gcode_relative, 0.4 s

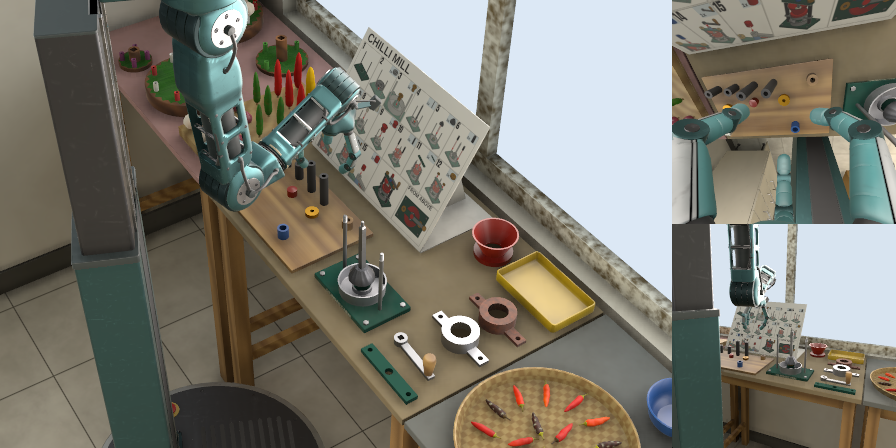R 303 251 177, -12 8 -99, -25 -97 -5, 79, tips 0 -54 153, 38 22 153, -40 23 153. Base. Camera 38 -1448 1590, 12 72 -68, 99 -17 0

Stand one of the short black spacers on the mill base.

G91 G1 X-14.2 Y64.8 Z-4.3 A2.6 B1.9 C6.4 S44.5
M100 (thumb) 0.0 13.9 0.0
M100 (index) -12.7 -6.8 0.1
M100 (middle) 12.8 -7.8 0.1
